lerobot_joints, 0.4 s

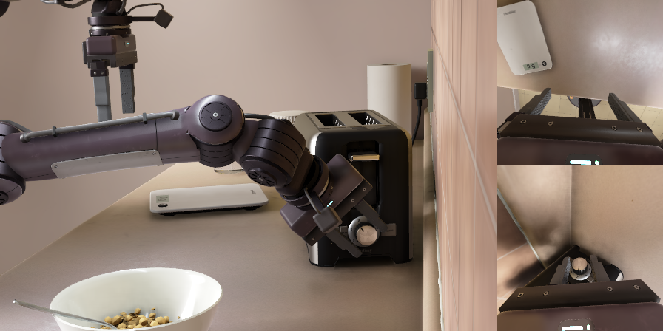R joints 104 1 -124 19 -29 46 36, 827 -52 53, 52 53 -66, -72 -14 -68, 39. L joints 168 4 -141 84 -84 80 134, 431 111 214, 0 0 -100, 0 -100 0, 110. Torso joints 547. Camera 840 -1077 359, -16 97 -19, 99 15 -4
{"right_j1.pos": 104.0, "right_j2.pos": 1.3, "right_j3.pos": -123.5, "right_j4.pos": 19.1, "right_j5.pos": -29.5, "right_j6.pos": 45.8, "right_j7.pos": 36.2, "right_grip.pos": 35, "left_j1.pos": 168.1, "left_j2.pos": 3.7, "left_j3.pos": -140.9, "left_j4.pos": 84.0, "left_j5.pos": -84.1, "left_j6.pos": 79.5, "left_j7.pos": 134.0, "left_grip.pos": 100, "t1.pos": 546.8}

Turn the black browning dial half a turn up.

{"right_j1.pos": 104.2, "right_j2.pos": 1.6, "right_j3.pos": -123.2, "right_j4.pos": 19.7, "right_j5.pos": -29.7, "right_j6.pos": 45.3, "right_j7.pos": 35.9, "right_grip.pos": 35, "left_j1.pos": 168.2, "left_j2.pos": 3.8, "left_j3.pos": -140.8, "left_j4.pos": 84.1, "left_j5.pos": -84.2, "left_j6.pos": 79.5, "left_j7.pos": 134.1, "left_grip.pos": 100, "t1.pos": 546.9}
